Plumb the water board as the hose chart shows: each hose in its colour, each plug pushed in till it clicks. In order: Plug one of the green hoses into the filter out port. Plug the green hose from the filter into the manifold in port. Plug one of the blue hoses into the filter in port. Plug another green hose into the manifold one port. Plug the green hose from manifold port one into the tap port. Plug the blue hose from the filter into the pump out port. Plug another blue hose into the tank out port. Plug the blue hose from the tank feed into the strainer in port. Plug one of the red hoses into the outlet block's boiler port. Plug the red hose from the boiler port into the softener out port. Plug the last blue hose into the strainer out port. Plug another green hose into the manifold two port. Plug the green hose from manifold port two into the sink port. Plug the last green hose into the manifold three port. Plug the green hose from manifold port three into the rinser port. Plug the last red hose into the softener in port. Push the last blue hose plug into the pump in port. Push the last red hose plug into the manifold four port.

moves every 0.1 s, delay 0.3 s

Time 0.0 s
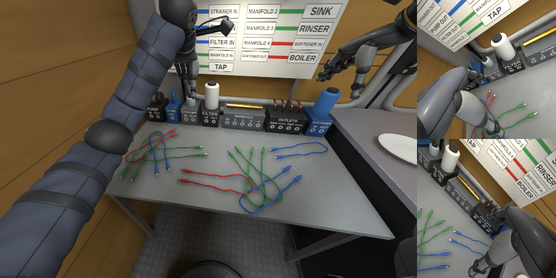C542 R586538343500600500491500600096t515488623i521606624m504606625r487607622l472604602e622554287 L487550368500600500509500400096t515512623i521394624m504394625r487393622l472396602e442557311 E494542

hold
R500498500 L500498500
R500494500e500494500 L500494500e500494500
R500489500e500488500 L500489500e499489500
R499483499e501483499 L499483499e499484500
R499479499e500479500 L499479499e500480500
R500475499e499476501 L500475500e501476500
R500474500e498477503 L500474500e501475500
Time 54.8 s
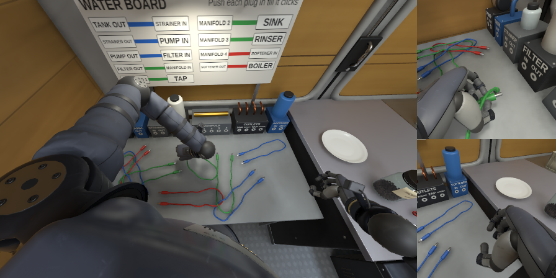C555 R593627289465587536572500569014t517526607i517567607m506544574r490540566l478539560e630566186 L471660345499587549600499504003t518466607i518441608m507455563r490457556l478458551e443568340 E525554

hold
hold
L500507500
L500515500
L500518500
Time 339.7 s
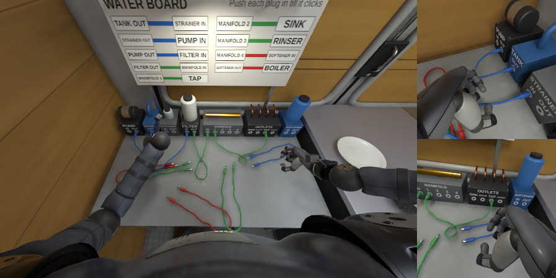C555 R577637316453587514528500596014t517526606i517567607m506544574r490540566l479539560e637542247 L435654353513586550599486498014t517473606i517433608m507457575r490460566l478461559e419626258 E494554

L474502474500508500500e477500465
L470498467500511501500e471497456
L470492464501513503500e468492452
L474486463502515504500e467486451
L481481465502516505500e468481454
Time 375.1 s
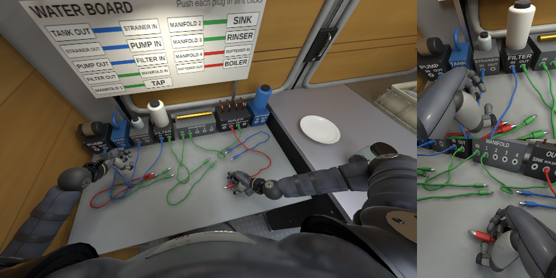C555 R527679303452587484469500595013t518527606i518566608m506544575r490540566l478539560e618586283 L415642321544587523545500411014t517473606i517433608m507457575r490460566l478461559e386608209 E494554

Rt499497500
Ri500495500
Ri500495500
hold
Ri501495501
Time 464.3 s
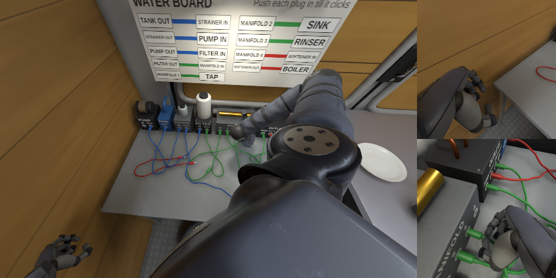C555 R550668371481583552596528491004t518533606i519559607m507543572r490540564l479540558e583563341 L401640248522587545590500457014t517473606i517433608m507457575r490460566l478461559e439610140 E457554

Rt500500499
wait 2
R500498499
R502489493
R503480486
R496476477500502499500
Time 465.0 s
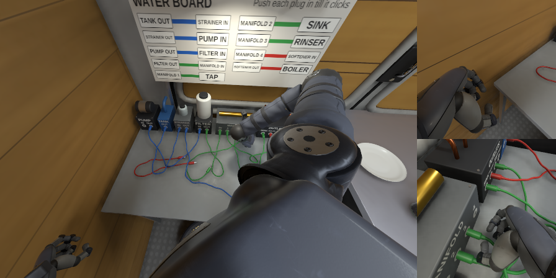C555 R550668370481583552596528491011t518528606i517566608m507543574r490540566l479539559e583563341 L401640248522587545590500457014t517473606i517433608m507457575r490460566l478461559e439610140 E457554

R486477468500505497500t500498500i500502500
R473485464500507495500
R462495463499509495500
R455501463499510494500
R454503463499511493500
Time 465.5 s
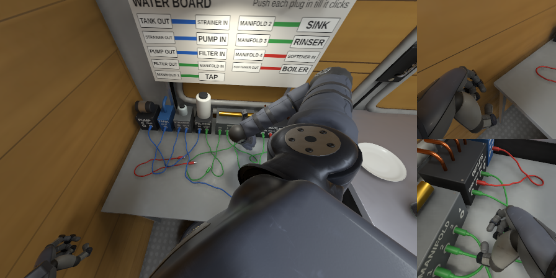C555 R544657357487584553596524485013t518527606i517567608m507543574r490540566l479539559e583562341 L401640248522587545590500457014t517473606i517433608m507457575r490460566l478461559e438610140 E457554

R454504462498511494500e434528515
R455504462498511494500e436526508
R455504463497511494500e436523502
R455504463497510494500e435516498
R455504465497510495500e435509494
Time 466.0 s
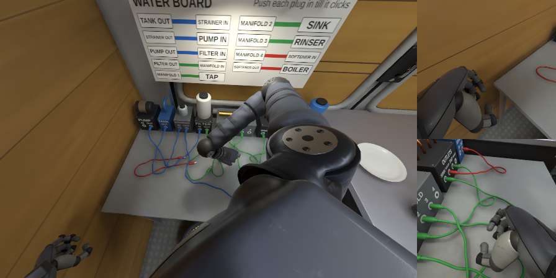C555 R523659338505586551594514467014t518527606i517568608m507543574r490540566l479539559e557575350 L401640248522587545590500457014t517473606i517433608m507457575r490460566l478461559e439611140 E457554

R459504467497510495500e444508490
R468502474498508497500e457504490
R478501481498505498500e470500492
R489501491e484499496
hold
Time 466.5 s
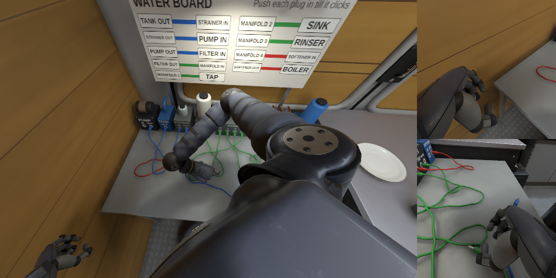C555 R500661318524586544586502450014t518527606i517568608m507543574r490540566l479539559e523583348 L401640248522587545590500457014t517473606i517433608m507457575r490460566l478461559e439610140 E457554

hold
hold
R499500500
hold
R502505503500501500500
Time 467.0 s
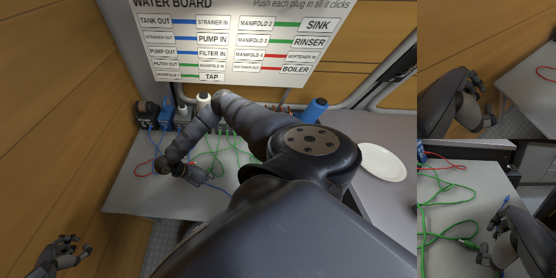C555 R496661315527587542585500447014t518527606i517568608m507543574r490540566l479539559e514583346 L401640248522587545590500457014t517473606i517433608m507457575r490460566l478461559e439610140 E457554

R507514509500502500500
R509521513500503500500
R509525514500503500500
R506524511
R504521506500501500500
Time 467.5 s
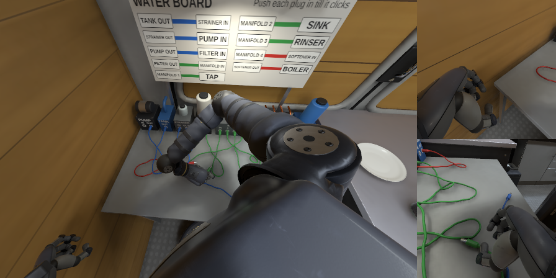C555 R498666318528587542583500444014t518527606i517568608m507543574r490540566l479539559e516585346 L401640248522587545590500457014t517473606i517433608m507457575r490460566l478461559e439610140 E457554

R501518503
R500516501
R500511500
hold
hold
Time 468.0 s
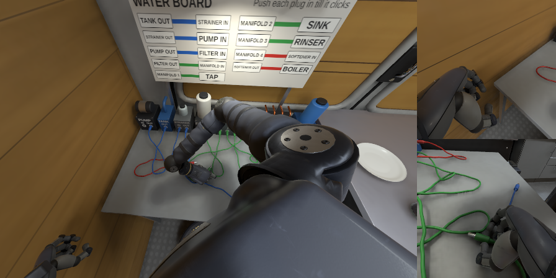C555 R500678322529586541582500443014t518527606i517568608m507543574r490540566l479539559e517590343 L401640248522587545590500457014t517473606i517433608m507457575r490460566l478461559e439610140 E457554

Rt500505500i501495500
hold
Ri500495500
Ri500495500
Ri500495500
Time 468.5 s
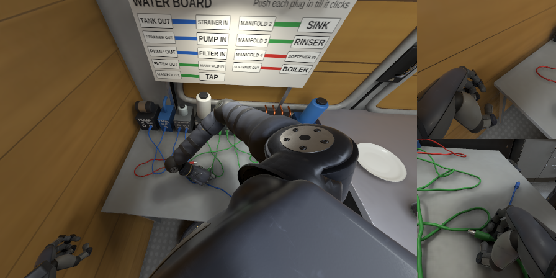C555 R500678321528587540582500443009t518530606i518564608m507543574r490540566l479539559e517591343 L401640248522587545590500457014t517473606i517433608m507457575r490460566l478461559e439610140 E457554

Rt500502500i501495500
Rt500499500i500499500
Rt500504498i501496498m500500499r500500499l500500499
Rt500508497i501492496m500500497r500500497l500500497
R501495500t501512495i502488494
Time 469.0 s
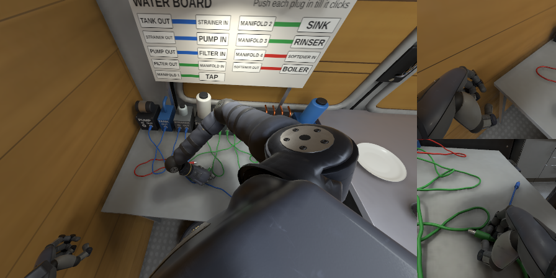C555 R500678321528587540582500443004t518532607i518559608m507543574r490540566l479539559e517591343 L401640248522587545590500457014t517473606i517433608m507457575r490460566l478461559e439610140 E457554

R501482501t501513494i502487493m500500497r500500497
R503469501t501511495i502489494m500500497r500500497l501501498e506481511
R509461502501499501500t501507497i499493496m500500497l501501498e512475514
R522463504501497501500i496494497m500500497r500500497l501501498
R538473507501495502500t502508496i501492496m500500497l500500498
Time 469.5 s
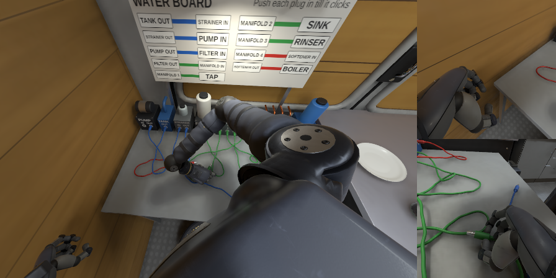C555 R501671321528587541582500443002t516533606i523556608m507543570r490540562l479540556e519586346 L401640248522587545590500457014t517473606i517433608m507457575r490460566l478461559e439610140 E457554

R550485510502494503500t501509495i502490495m500500497r500501497l500500498
R557494511502493503500t501508495i502491495m500500497l500500498
R559499512501492503500t500506496i501493496r499501498
R559500511501492504500t500505497m500501498r499501498l500501499
R559500510501493504500t500506497e572486487
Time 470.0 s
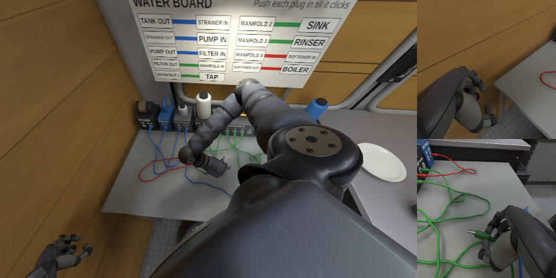C555 R522659326519587546587506452002t517533607i519557608m507543565r490541558l479541552e541575352 L401640248522587545590500457014t517473606i517433608m507457575r490460566l478461559e439610140 E457554

R560500511501493504500t501507496i502491495m500501499r500501499l500501499e578488475
R560500511501492504500t500506497i501492496r500501499e577482467
R560500511501492504500t500507496i502491495e569475461
R560500512501492503500t500509495i502490494
R559499512501492504500t500510495i502489494
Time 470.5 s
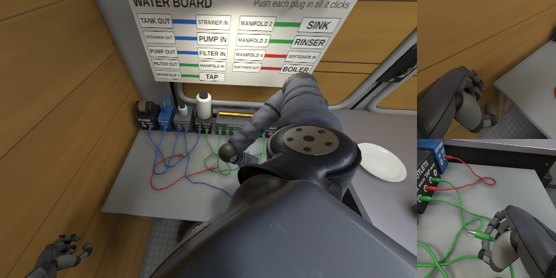C555 R551659331507587548592513463003t517533607i519557608m507545563r490542556l478542551e572568346 L401640248522587545590500457014t517473606i517433608m507457575r490460566l478461559e439610140 E457554

R559499512501492504500t501511494i503488493
R560500512501492504500t502513493i503487492e526463465
R559501512500492504500t501513493e516465473
R556501514500492504500e508470482
R549504519500493504500
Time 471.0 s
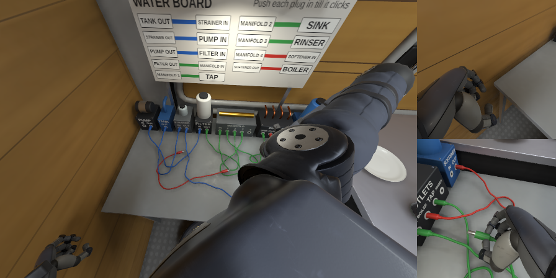C555 R587659339491586550596522480002t516534606i520557608m507545563r490543556l478542551e605547320 L401640248522587545590500457014t517473606i517433608m507457575r490460566l478461559e439610140 E457554

R540508523499495503500
R528512528498497502500
R516515530498498501500
R508515528
R503514525499500500500
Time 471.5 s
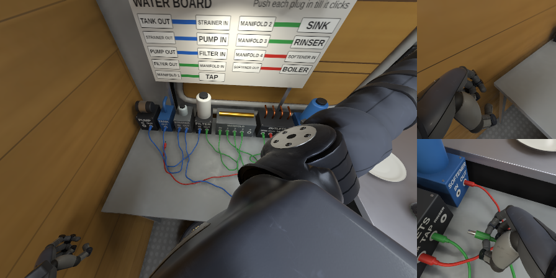C555 R611663350480586547596528491002t516534606i518557608m507545563r490543556l478542551e606539317 L401640248522587545590500457014t517473606i517433608m507457575r490460566l478461559e439610140 E457554

R501510517499500500500t501510494i502488493r500501500
R500504507t501506497i502492496
R500500501t501505498i499494497
hold
Rt501505497
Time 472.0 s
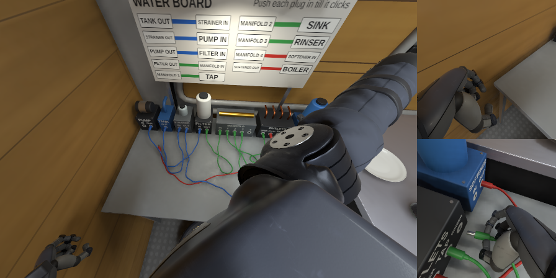C555 R614669361479587545596528491002t516534606i524557608m507545563r490543556l478542551e604545322 L401640248522587545590500457014t517473606i517433608m507457575r490460566l478461559e439610140 E457554

hold
hold
R501500503499502500500
R501499507496505500500
R500499509496505500500
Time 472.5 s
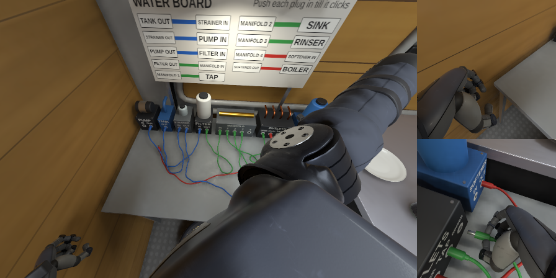C555 R614669361479587545596528491003t516533607i519557608m507545563r490543556l478542551e603545322 L401640248522587545590500457014t517473606i517433608m507457575r490460566l478461559e439610140 E457554

R500500507
R501500506
R501500506
R501500505
hold
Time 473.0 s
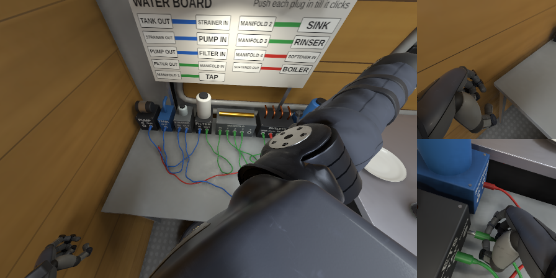C555 R614669364481589543595527484003t516533607i519557608m507545563r490543556l478542551e603545323 L401640248522587545590500457014t517473606i517433608m507457575r490460566l478461559e439610140 E457554

hold
hold
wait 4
R501500501505503499500t501506496i501492495
R500500503509505499500t501509495i501489494
R499500507507504499500t502510495i502489493
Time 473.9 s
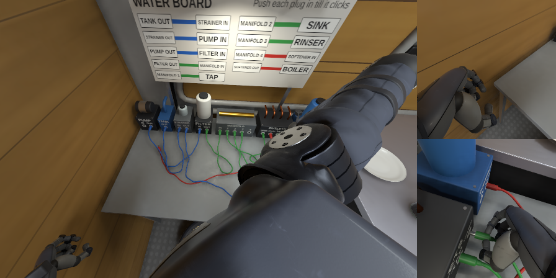C555 R614669366481588543595527485003t516533607i519557608m507545563r490543556l478542551e602546324 L401640248522587545590500457014t517473606i517433608m507457575r490460566l478461559e439610140 E457554

R500500510t502508496i502490495
R501500507t501503499i501496499
R501500500500499500500t500499500i499501500
R500500493501495500500t501497500i500502500
R499501487502491500500i500502499 L500500500
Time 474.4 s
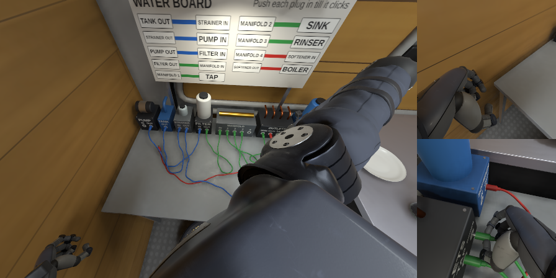C555 R614669368485584551594527482002t515534606i520557608m507545563r490543556l478542551e602548325 L401640248522587545590500457014t517473606i517433608m507457575r490460566l478461559e439610140 E457554

R499500489502493500500
R500499495i499502500m500500502r500499501l500499501
Rt501502500m500499506r500500503 L500500500
R500501500t502504500i500496500m499499511r500497510l501497509
Rt502505500l501498508
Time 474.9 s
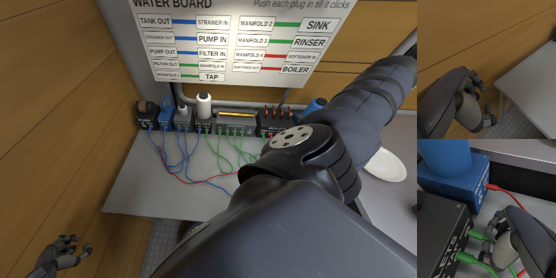C555 R614669365481583552596527491007t515531606i519560608m507545563r490543556l478542551e602547323 L401640248522587545590500457014t517473606i517433608m507457575r490460566l478461559e439610140 E457554

Rt501504500i501495500m500500505
Rt501498500i501495500
Ri500495500
Ri500495499
Rt500504498i500496498
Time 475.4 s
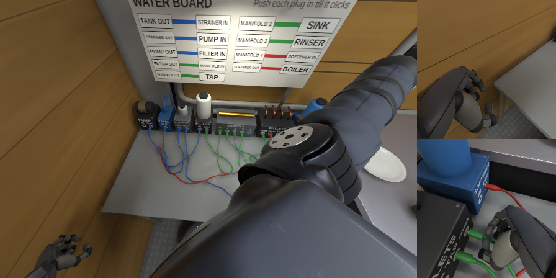C555 R614669364481583552596528492000t517535607i519556608m506543574r490540566l479539559e603547323 L401640248522587545590500457014t517473606i517433608m507457575r490460566l478461559e439610140 E457554

Rt501512494i502491493m500500497r500500497l500500498
Rt501513494i502490493l501500497
R499499502t501513494i502489493m500500497r500500497
R499500503t501515492i502486491m500500497r500500497l501501497
R499500507t502518490i503484489m500500497r500500497
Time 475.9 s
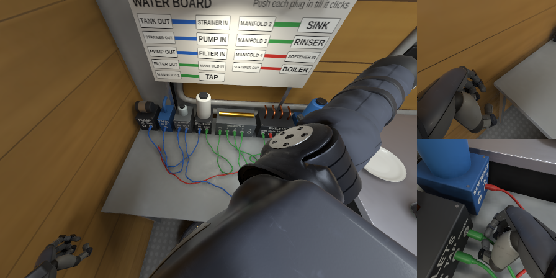C555 R614669364481583552596528491000t518534606i519553608m507543572r490540564l479539558e603547324 L401640248522587545590500457014t517473606i517433608m507457575r490460566l478461559e439610140 E457554

R499500512t502520488i504482487m500500497r500500497l500500498
R498500515t503522486i505480485m500500497r500500497l500500498
R498500518t503524484i505478482m500500497l500500498
R498501515m500500497r500501498l500501498
R498501514r500501498 L500500502
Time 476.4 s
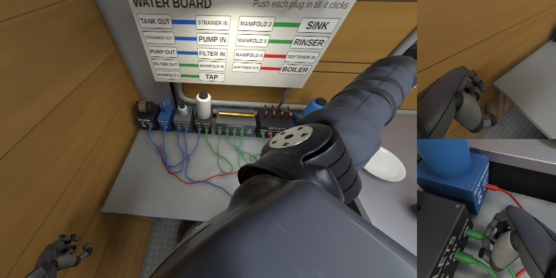C555 R614669365481583552596527491000t517535606i519553608m507543568r490540560l479540555e602547324 L401640248522587545590500457014t517473606i517433608m507457575r490460566l478461559e439610140 E457554

R499501507m500501498l500501499
R499501500
R499501498m500501499r499501499l500501499
hold
R499500498e502502498 L500500500
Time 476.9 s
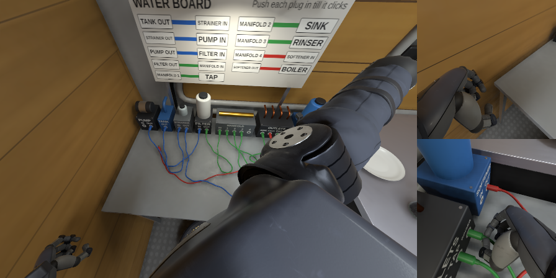C555 R614669366481583552596527491000t517536607i519553609m507544563r490541557l478541552e602547324 L401640248522587545590500457014t517473606i517433608m507457575r490460566l478461559e439610140 E457554

Ri506477481r500502499e503501496
R499501499
hold
hold
Rt502518488i504484487m500500502r500499502l500499501
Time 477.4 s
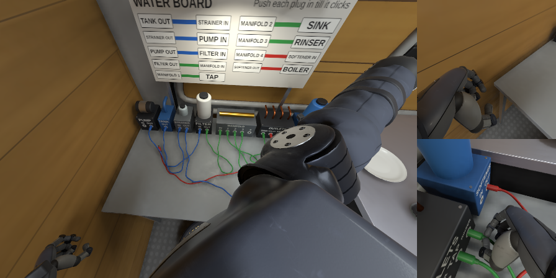C555 R614668365481583552596527491000t518536607i519553609m507545563r490542556l478542551e603547323 L401639248522587545590500457014t517473606i517433608m507457575r490460566l478461559e439610140 E457554

Rt501505496i501500496m500500505r500498506l501499503
Rt500494499i499511498m500498508r500499506l501498507
Rt500492500i499513499m500499508r500499507l500499504
Rt499490502i498512501m499500506r500499505
Rt499496501i499504501l500500502
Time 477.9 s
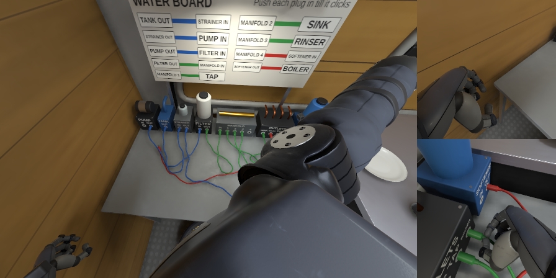C555 R614668365481583552596528491000t518536606i519554607m507544566r490541560l478541553e603547323 L401639248522587545590500457014t517473606i517433608m507457575r490460566l478461559e439610140 E457554

Rm500500502
R499499501t500501499i500499500
Ri500499500l501500501
R500498499
R502489492
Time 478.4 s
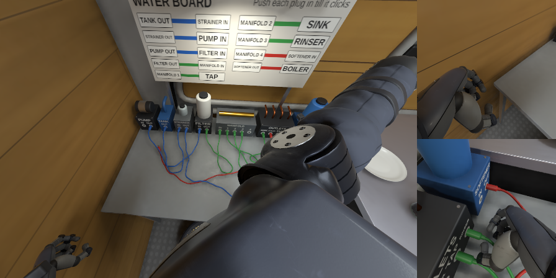C555 R614668365481583552596527491012t517528607i517566608m506543574r490540566l478540558e603547323 L401639248522587545590500457014t517473606i517433608m507457575r490460566l478461559e439610140 E457554

R502478484500502500500l500499501
R490474475500507498500
R474476470499514497500t500498500i500501500
R458487470499521496500
R446498472498525495500t500499500i500501500
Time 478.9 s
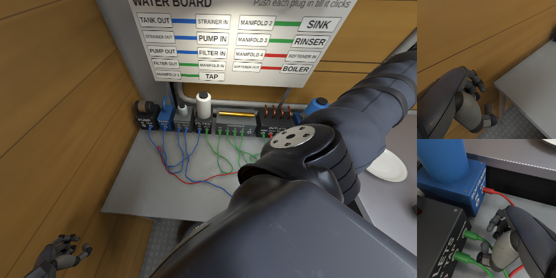C555 R614662360483583553596527489012t517528606i517566608m506543574r490540566l479539559e605539318 L401639248522587545590500457014t517473606i517433608m507457575r490460566l478461559e439610140 E457554

R440503473497526495500
R440504473497527495500 L500500501
R440505473497528495500
R439505474496528495500
R439504474495527495500e461539530
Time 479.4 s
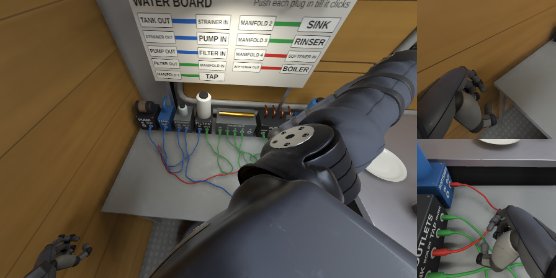C555 R589657344512585551584518449013t517527606i517567608m506543575r490540566l479539560e600550326 L401639248522587545590500457014t517473606i517433608m507457575r490460566l478461559e439610140 E457554

R440504475495527496500e457533527
R441504477495527497500
R445504477495526498500
R456503481495521498500 L500500499
R468502487496515499500
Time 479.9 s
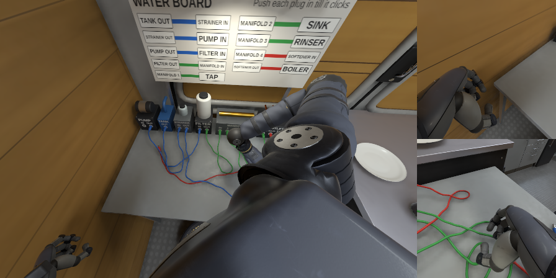C555 R558660329541586529549506413013t517527606i517567608m506543575r490540566l479539560e580571341 L401640248522587545590500457014t517473606i517433608m507457575r490460566l478461559e439610140 E457554

R483502493498508500500
hold
hold
R500500500
R499502499i500499499
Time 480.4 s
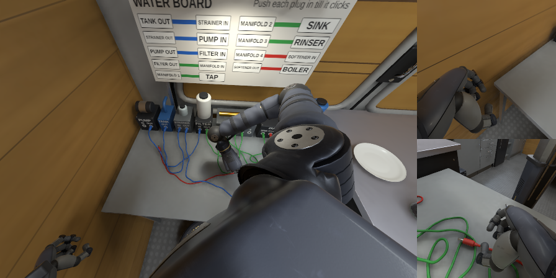C555 R541661321549586511522500403013t517527606i517567608m506543575r490540566l479539560e572577344 L401640248522587545590500457014t517473606i517433608m507457575r490460566l478461559e439610140 E457554

R497511498500499500500t500503499i500497498m500500499l500501499
R495520497500498500500t500501500i500499500m499500500l500501500
R495524497500498500500t500504499i500497499m500500499r500500499l500500499 L500500501
R496524498500498500500t501507498i501494498m500500497r500500497l501500497
R498521499t500499501i500500501m500500501r500500501l500500501
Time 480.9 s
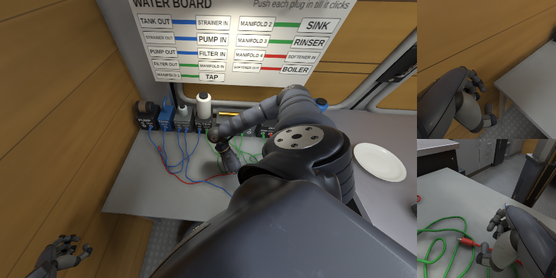C555 R540663321549587511523500403012t517527606i517566607m506543574r490540566l479539559e571578344 L401640248522587545590500457014t517473606i517433608m507457575r490460566l478461559e439610140 E457554

R499518499m500500502
R500516499r500500502l500500502
R500513500
R500508500
hold
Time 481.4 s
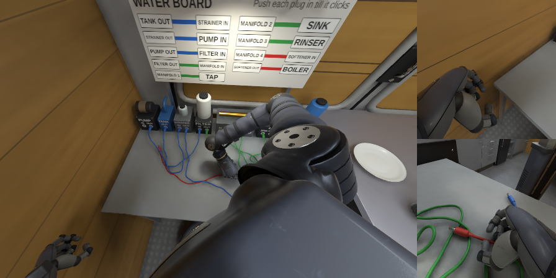C555 R538676320549586512525499403010t517529606i518565608m506543574r490540566l478539560e564587343 L401640248522587545590500457014t517473606i517433608m507457575r490460566l478461559e439611140 E457554

hold
Rt499505500i500495500
R501502500500500500500
hold
Ri500495500
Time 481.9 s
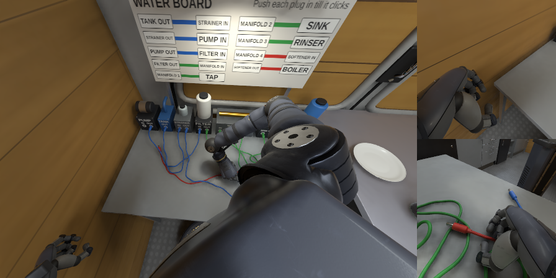C555 R538679320548587513525500403011t518528606i518565608m506543575r490540566l478539560e563588343 L401640248522587545590500457014t517473606i517433608m507457575r490460566l478461559e439611140 E457554

Rt499503500
Rt499503500i500496501
Rt499504500i500496501
Rt499504500i501496500
Rt499504500i501495500
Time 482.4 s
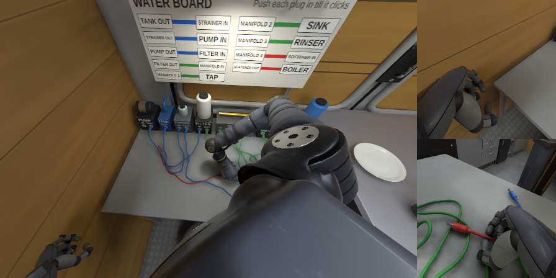C555 R538679320548587513525500403003t519532606i518558607m506543575r490540566l478539560e563588343 L401640248522587545590500457014t517473606i517433608m507457575r490460566l478461559e439611140 E457554

Rt499504500i501495500
R501494500t499499500i500495499
R502482500t499503498i500497498m500500499e506487504
R508473496500501500500t500510494i502492494m500500497r500500497l500500498
R519472490500503500500i502491494l501500497
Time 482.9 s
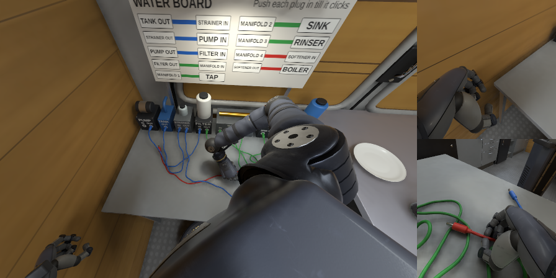C555 R538679320548587513525500403000t519535607i519553608m506543575r490540566l478539560e563588343 L401640248522587545590500457014t517473606i517433608m507457575r490460566l478461559e439611140 E457554

R529479485500505500500t500509496i502492496m500500497r500500497
R536490481500506500500t500508496i502493496m500500497r500500497l501501497
R538498481500505500500m500500497r500500497
R536501482500505499500m500500497r500500497l500500498
R533504484499504499500t499509496m500500497r500500497l500500498 L500500499
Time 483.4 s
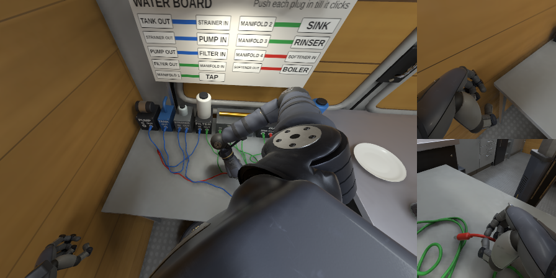C555 R546667316549587511521500402000t519535606i519552608m506543571r490540563l479539557e574578343 L401640248522587545590500457014t517473606i517433608m507457575r490460566l478461559e439611140 E457554

R531507486499502500500i496495497m500500497l500500498
R528509488m500500497r500501497l500501498 L500500500
R525511490i497494496m500500497l500501498
R523512493500499500500i500493495m500501498
R522513494500498500500i501492495r499501499l500501499
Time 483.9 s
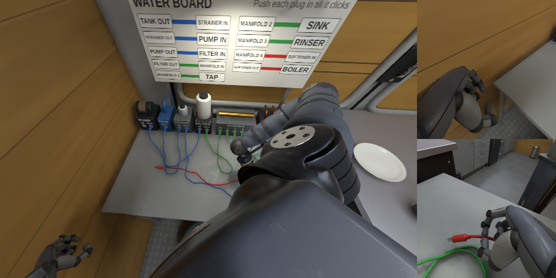C555 R567669305550587507514500401000t519535607i522551608m506543566r490540559l479540553e587570336 L401640248522587545590500457014t517473606i517433608m507457575r490460566l478461559e439610140 E457554

R521513494500498500500m500501499
R519512493r500502499
R514509495500499500500
hold
hold
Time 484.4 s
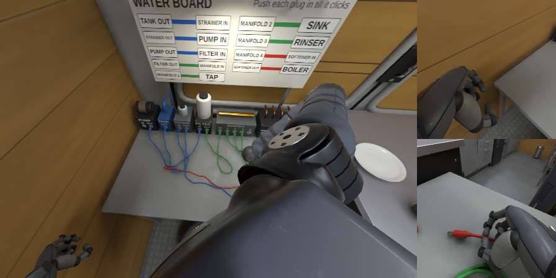C555 R578675302550587508516500401000t519536607i522551608m506544563r490541556l478542551e589571335 L401640248522587545590500457014t517473606i517433608m507457575r490460566l478461559e439610140 E457554

hold
hold
hold
hold
R501501500t499504497i498498497m500500502r500499502l500499501
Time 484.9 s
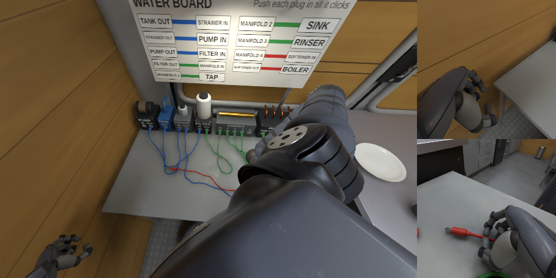C555 R582677300549587508517500401000t519536607i522551608m506545563r490543556l478542551e589571335 L401640248522587545590500457014t517473606i517433608m507457575r490460566l478461559e439610140 E457554

R503500501500499500500t498495499i497508499m500499507r500499503l501498505
R506499501500498500500t498490500i497517500m500499507r500498508
R514499503500496500500t499488501i497517500m500500506r500499505l501499506
R521500504500494500500t500498501i499505501m500500505l500499504
R523501504500493500500t500498500i499503500m500500504r500500502
